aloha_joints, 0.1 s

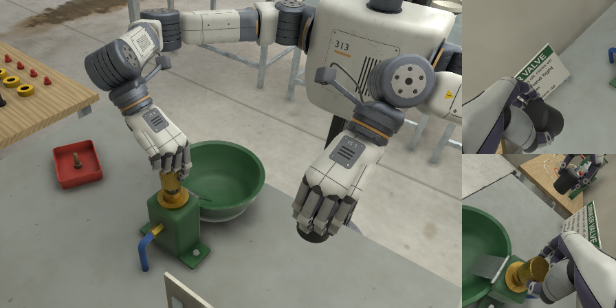R joints 90 42 -78 76 117 -80 -56, 594 -175 1006, 0 0 -100, 0 100 0, 22, tips 15 21 124, 15 72 125, 6 45 63, -10 43 56, -22 42 51. L joints 105 41 -85 107 74 -80 58, 567 115 1072, 0 0 -100, -99 17 0, 47, tips 15 -13 124, 21 -75 125, 4 -76 125, -12 -68 122, -28 -70 110. Torso joints 635. Base. Camera 962 214 1508, -63 -42 -65, -59 81 5
[1.825, 0.708, -1.487, 1.867, 1.285, -1.403, 1.018, 0.49, 0.015, -0.013, 0.124, 0.021, -0.075, 0.125, 0.004, -0.076, 0.125, -0.012, -0.068, 0.122, -0.028, -0.070, 0.110, 1.563, 0.732, -1.355, 1.329, 2.043, -1.398, -0.969, 0.23, 0.015, 0.021, 0.124, 0.015, 0.072, 0.125, 0.006, 0.045, 0.063, -0.010, 0.043, 0.056, -0.022, 0.042, 0.051, 0.635, 0.000, 0.000, 0.000]

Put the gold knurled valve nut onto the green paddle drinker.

[1.825, 0.709, -1.487, 1.868, 1.285, -1.404, 1.018, 0.33, 0.016, -0.039, 0.119, 0.019, -0.061, 0.123, 0.005, -0.066, 0.123, -0.012, -0.067, 0.121, -0.028, -0.070, 0.110, 1.556, 0.732, -1.355, 1.331, 2.039, -1.392, -0.973, 0.07, 0.016, 0.046, 0.117, 0.018, 0.049, 0.118, 0.006, 0.044, 0.064, -0.010, 0.043, 0.056, -0.021, 0.041, 0.052, 0.636, 0.000, 0.000, 0.000]
